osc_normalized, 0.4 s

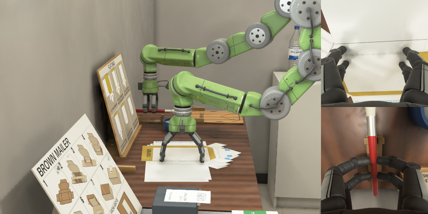R 636 -350 41, -1 1 -100, -1 100 1, 8, tips 18 -13 130, 18 11 130, -18 11 130, -18 -13 130. L 467 138 15, 0 0 -100, 100 2 0, 120, tips 19 68 147, 18 -68 147, -18 -68 147, -18 68 147. Base. Camera 359 1881 617, 10 -97 -24, -99 -10 0

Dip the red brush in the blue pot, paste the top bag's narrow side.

[0.001, 0.000, -0.099, 0.000, 0.000, 0.000, 1.00, 0.000, 0.000, 0.000, 0.000, 0.000, 0.000, 0.000, 0.000, 0.000, 0.000, 0.000, 0.000, -0.002, 0.000, 0.001, 0.000, 0.000, 0.000, -0.92, 0.000, 0.000, 0.000, 0.000, 0.000, 0.000, 0.000, 0.000, 0.000, 0.000, 0.000, 0.000, 0.000, 0.000, 0.000]
